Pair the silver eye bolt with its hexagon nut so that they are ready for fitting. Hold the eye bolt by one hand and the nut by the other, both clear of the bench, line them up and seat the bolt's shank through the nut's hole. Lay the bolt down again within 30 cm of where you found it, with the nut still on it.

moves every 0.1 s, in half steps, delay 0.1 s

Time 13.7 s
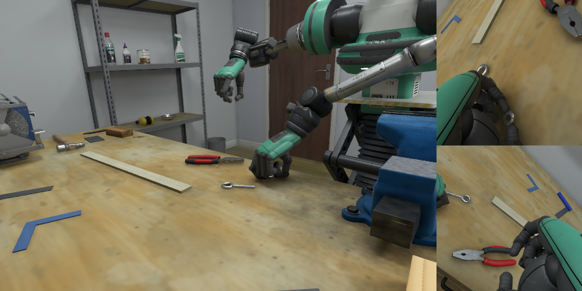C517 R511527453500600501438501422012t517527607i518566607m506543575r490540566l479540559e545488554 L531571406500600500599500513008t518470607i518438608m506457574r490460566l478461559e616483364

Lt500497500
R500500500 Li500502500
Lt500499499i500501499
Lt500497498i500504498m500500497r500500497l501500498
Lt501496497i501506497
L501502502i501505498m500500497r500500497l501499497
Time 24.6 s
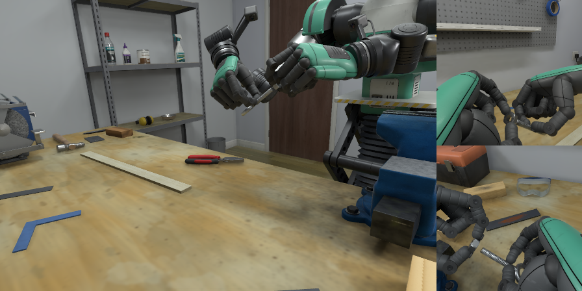C517 R520519380558575467447503415000t518537606i519554608m506545562r490543557l479541552e538516486 L525511376432562539572550547005t518467607i518441608m506455562r490457556l478458551e658491347

R507494496
R505494497
hold
R501498502
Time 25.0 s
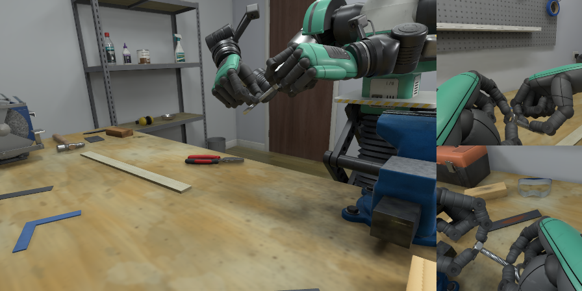C517 R520518379558575467447503415000t518537606i519554608m506545562r490543557l479541552e538516486 L525511376432562539572550547005t518467607i518441608m506455562r490457556l478458551e658491347

hold
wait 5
R501496497
R504494495
hold
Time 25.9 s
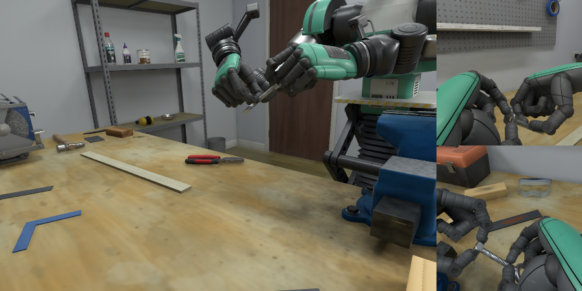C517 R521518379558575467447503415000t518537606i519554608m506545562r490543557l479541552e538516486 L525511376432562539572550547005t518467607i518441608m506455562r490457556l478458551e658491347

hold
R503498501
hold
hold
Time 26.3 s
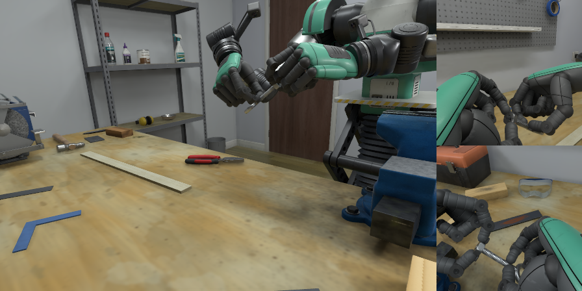C517 R521518379558575467447503415000t518537606i519554608m506545562r490543557l479541552e538516486 L525511376432562539572550547005t518467606i518441607m506455562r490457556l478458551e658491347

hold
L498500501
L497502502
L494506506
L491508508
